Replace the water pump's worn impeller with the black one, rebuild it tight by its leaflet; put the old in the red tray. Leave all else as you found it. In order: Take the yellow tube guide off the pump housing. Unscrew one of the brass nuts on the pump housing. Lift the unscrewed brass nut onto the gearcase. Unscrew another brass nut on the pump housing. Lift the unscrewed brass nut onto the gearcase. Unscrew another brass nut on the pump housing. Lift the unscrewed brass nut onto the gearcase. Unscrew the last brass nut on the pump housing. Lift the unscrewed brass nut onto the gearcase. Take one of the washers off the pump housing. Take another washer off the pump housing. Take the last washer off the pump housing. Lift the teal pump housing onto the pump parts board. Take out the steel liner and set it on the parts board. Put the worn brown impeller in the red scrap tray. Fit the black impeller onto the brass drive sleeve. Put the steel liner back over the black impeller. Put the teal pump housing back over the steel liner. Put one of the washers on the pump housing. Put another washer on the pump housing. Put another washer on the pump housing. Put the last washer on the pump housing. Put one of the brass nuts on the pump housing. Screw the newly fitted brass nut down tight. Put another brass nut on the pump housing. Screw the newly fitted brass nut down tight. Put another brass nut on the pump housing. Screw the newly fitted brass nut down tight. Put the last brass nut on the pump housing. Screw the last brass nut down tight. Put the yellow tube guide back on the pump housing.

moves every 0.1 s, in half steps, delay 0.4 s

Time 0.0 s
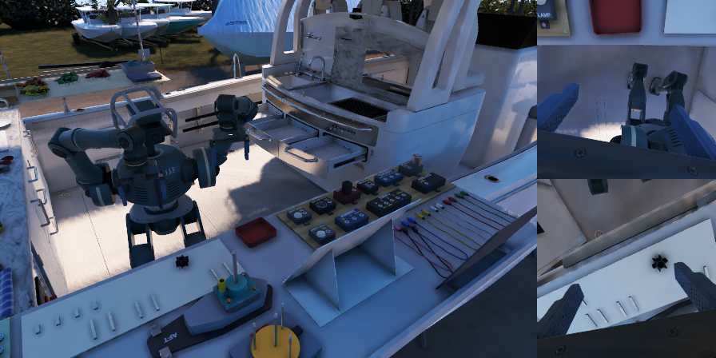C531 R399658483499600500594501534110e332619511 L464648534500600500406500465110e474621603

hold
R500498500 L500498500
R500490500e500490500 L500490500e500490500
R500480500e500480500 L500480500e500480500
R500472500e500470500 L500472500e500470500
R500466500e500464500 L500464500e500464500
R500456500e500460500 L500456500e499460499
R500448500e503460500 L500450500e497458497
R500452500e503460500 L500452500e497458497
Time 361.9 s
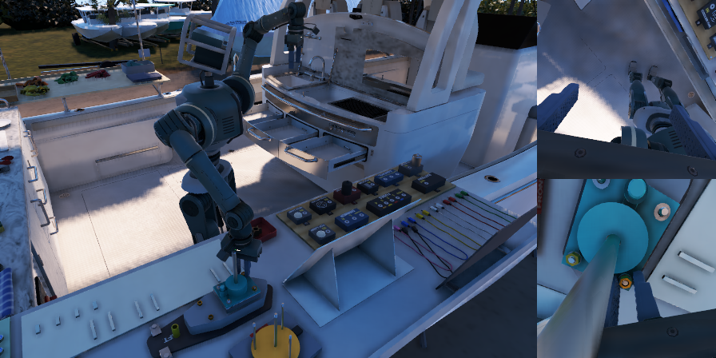C531 R479697442499600501400499509018e432592472 L527585644500600500470500405110e479558696

R499500501500610500496
R499502501501612501500
R499502501501602501500
R499500501501562501500
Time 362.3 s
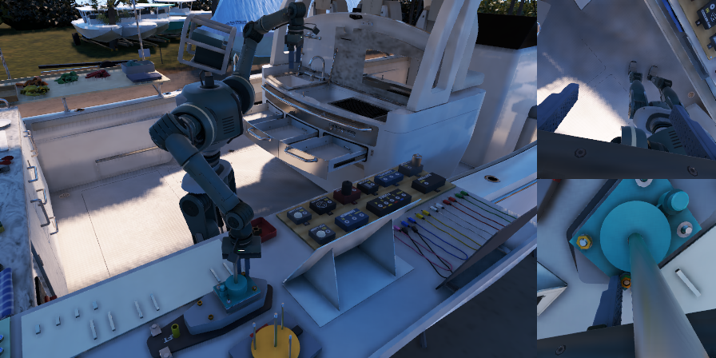C531 R479697442500600500401500515012e434590473 L527585644500600500470500405110e479558696

R500500500501522501500
hold
hold
R500500500500452500510
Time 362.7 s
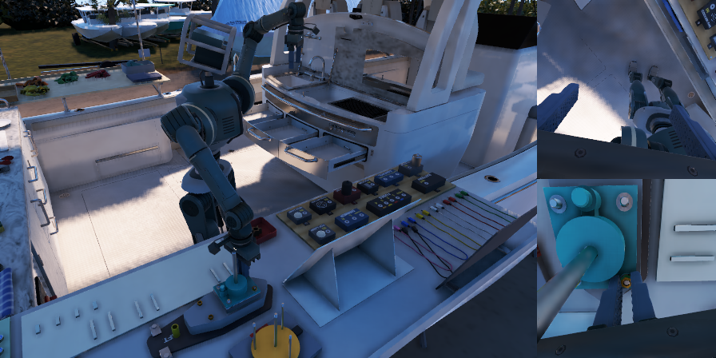C531 R479697442500600500440500580012e440587475 L527585644500600500470500405110e479558696

R500500500500406500506
R500500500500392500500
R499500499499392499500
R500500500499390499500
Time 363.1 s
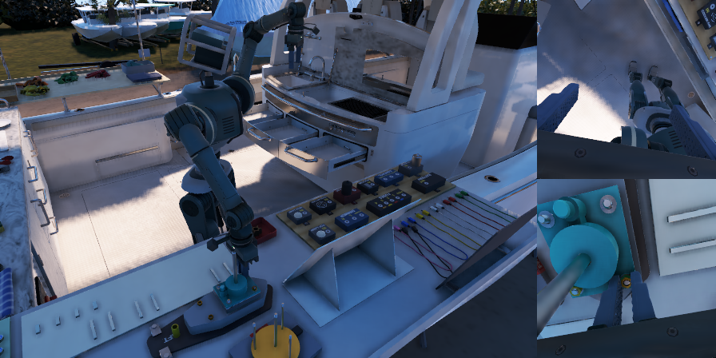C531 R479697442499600500439499580012e439587475 L527585644500600500470500405110e479558696

R500500500500406500491
R500500500500484500500
R497500500500566500500
R497500500500602500500
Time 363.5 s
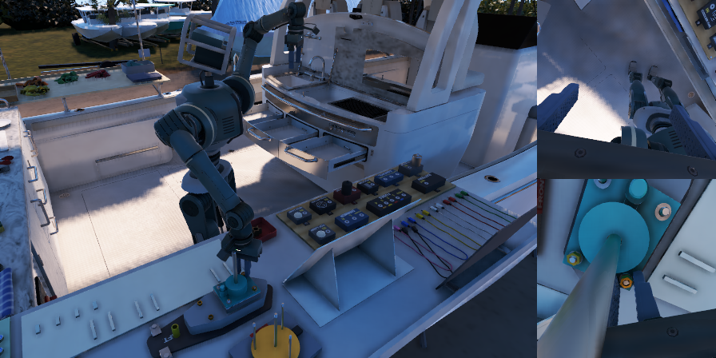C531 R479697442499600500400499510018e432592472 L527585644500600500470500405110e479558696

R497502500501612501496
R499502501501612501500
R499502501500596503510
R499502501499518501506
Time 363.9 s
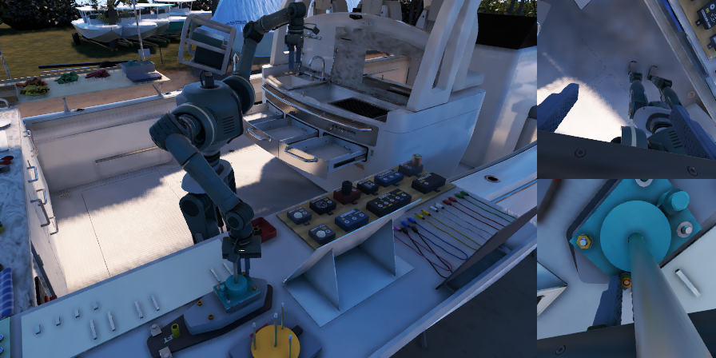C531 R479697442500600500401500515012e434590473 L527585644500600500470500405110e479558696

R500500500500434500500
R499498499500396500500
R500498497500390500500
R501500499500390500500
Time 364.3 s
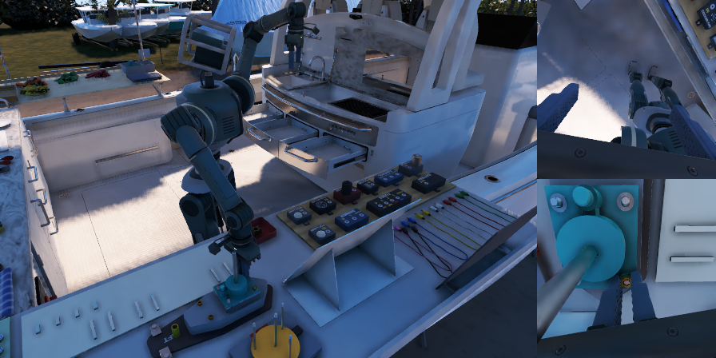C531 R479697442499600500435499576021e439587475 L527585644500600500470500405110e479558696

R500500500500406500491
R500500500500484500500
R497500500500566500500
R497500503500604500500
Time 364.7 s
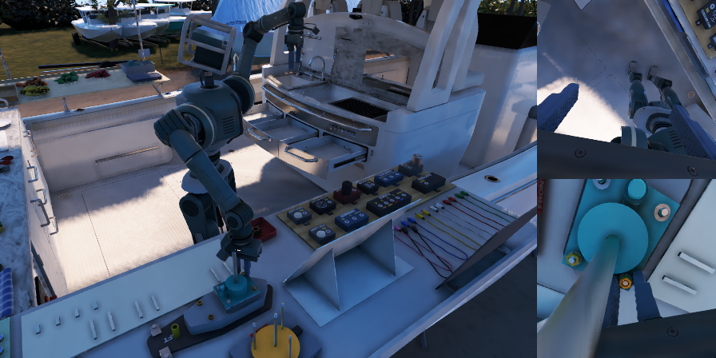C531 R479697442499600500400499509018e432592472 L527585644500600500470500405110e479558696

R499500501501612501496
R499500501501612501500
R499500501500596500510
R499500501500518500506
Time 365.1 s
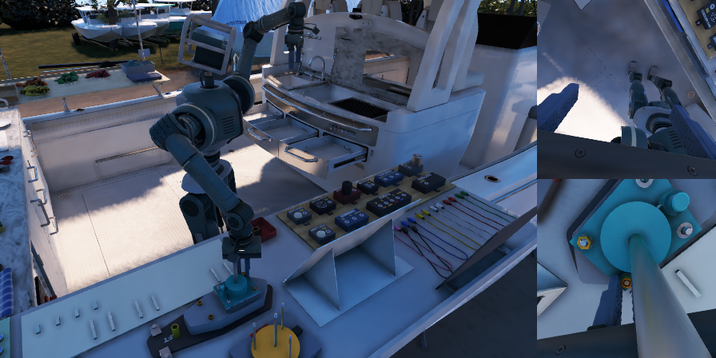C531 R479697442500600500401500514012e434590473 L527585644500600500470500405110e479558696

R499500501500434500500
R499500499500396500500
R501500499499390501500
R501500499499392501500
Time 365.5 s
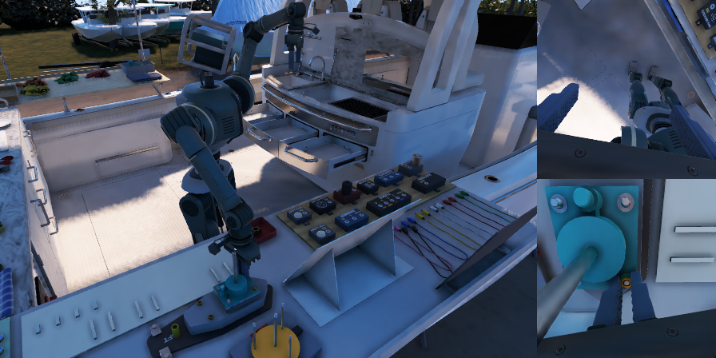C531 R479697442500600500434500575018e439587475 L527585644500600500470500405110e479558696

R500500500500406500491
R500500500500484500500
R497500500500566500500
R497502500500604500500
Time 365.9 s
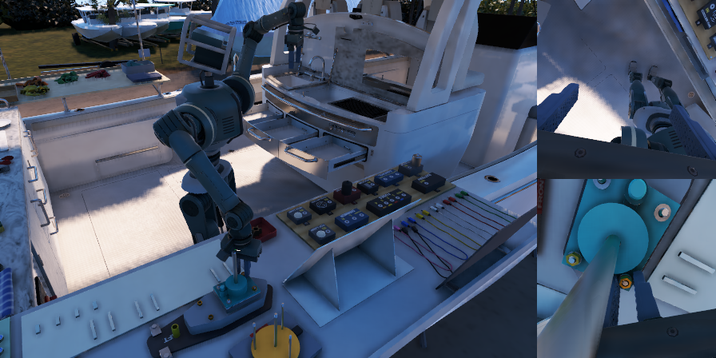C531 R479697442499600500400499509018e432592472 L527585644500600500470500405110e479558696

R499502501501610501496
R499502501501610501500
R499502501501594501510
R499502501500516500506
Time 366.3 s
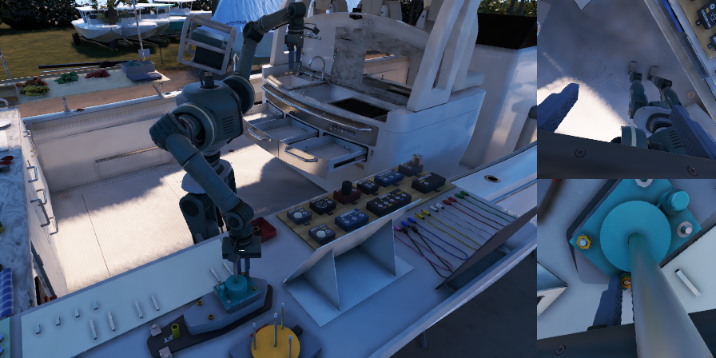C531 R479697442500600500401500515012e434590473 L527585644500600500470500405110e479558696

R500500500500434500500
R499498499500398500500
R500498497500392500500
R501500499500390500500
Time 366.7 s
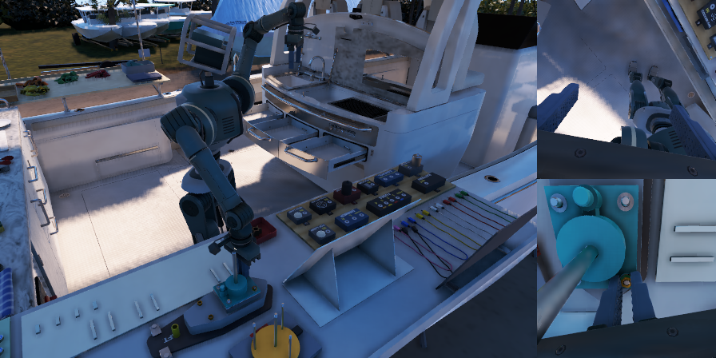C531 R479697442499600500434499575019e439588475 L527585644500600500470500405110e479558696

R500500500500406500491
R500500500499484499500
R496500501500566500500
R497502503500604500500
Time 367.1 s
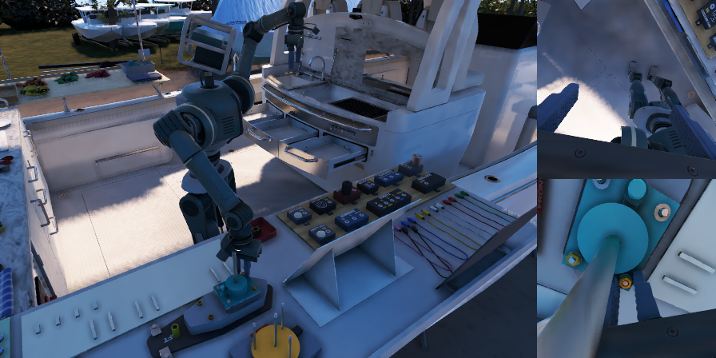C531 R479697442499600501400499510018e432592472 L527585644500600500470500405110e479558696

R499502501500612503496
R499502501501612501500
R499502501501596501510e526486511
R499502501501518501506
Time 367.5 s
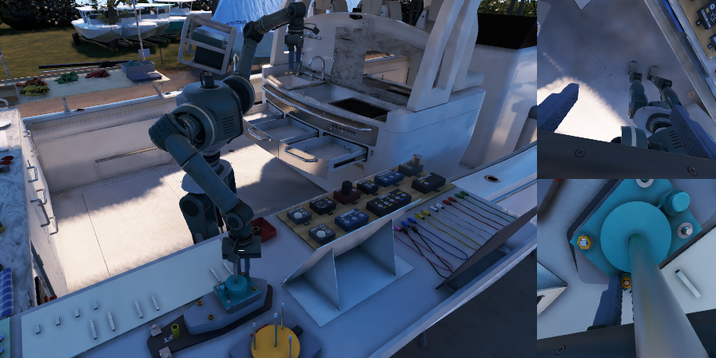C531 R479697442500600500401500514012e433591473 L527585644500600500470500405110e479558696

R499500501500434500500
R501498499499398499500
R499500499500392500500
R500500500500390500500
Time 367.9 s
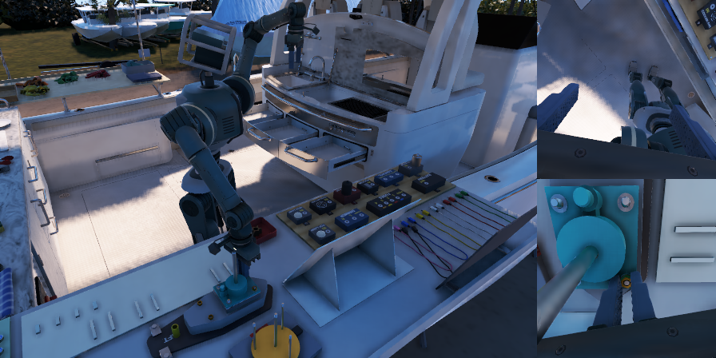C531 R479697442499600500434499575017e438588474 L527585644500600500470500405110e479558696

R500500500500406500491
R500500500500484500500
R497500500500566500500
R497500500499604501500
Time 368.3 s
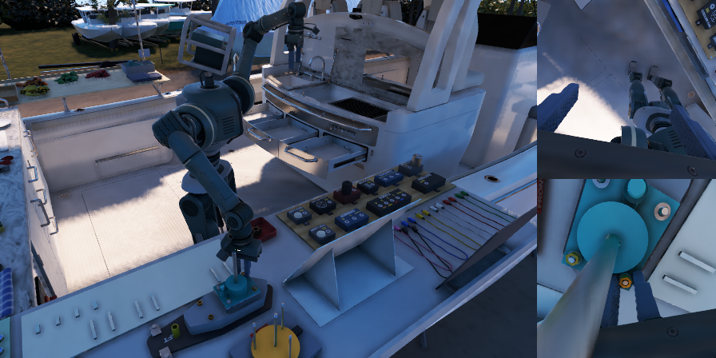C531 R479697442500600500400500510018e431593472 L527585644500600500470500405110e479558696

R497502500500612503496
R497502500501612501500
R497502500500596500510
R497500500500518500506
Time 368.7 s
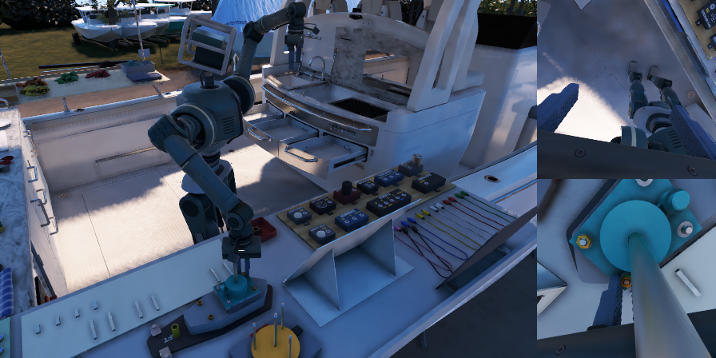C531 R479697442500600500401500514012e433591472 L527585644500600500470500405110e479558696

R499500499500434500500
R501500499500398500500
R500500500499392501500
R500498500499390501500
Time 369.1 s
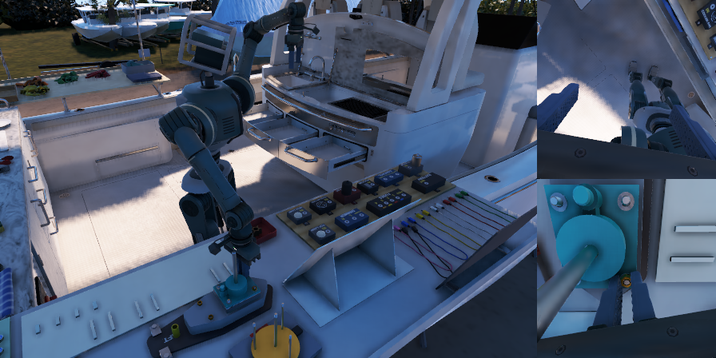C531 R479697442500600500434500575018e438588474 L527585644500600500470500405110e479558696

R500500500500406500491
R500500500500484500500
R497502500500566500500
R497502500500604500500
